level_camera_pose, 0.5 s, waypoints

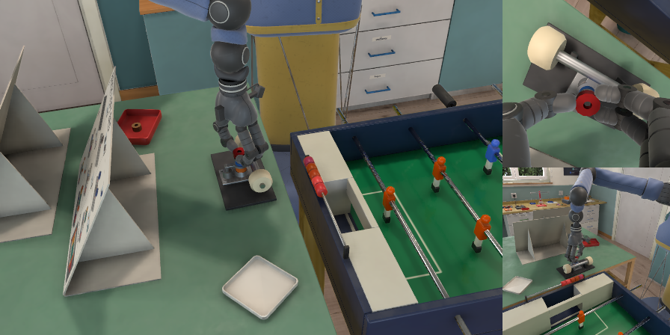R -74 749 952, 0 100 0, 64 0 -77, 20, tips 0 -23 158, 15 19 160, -15 21 160. Base. Camera 1576, -4 64 77, 100 6 0
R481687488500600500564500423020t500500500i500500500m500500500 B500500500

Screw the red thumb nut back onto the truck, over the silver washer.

R482687488500600499497499400006t500509496i500493497m500493497
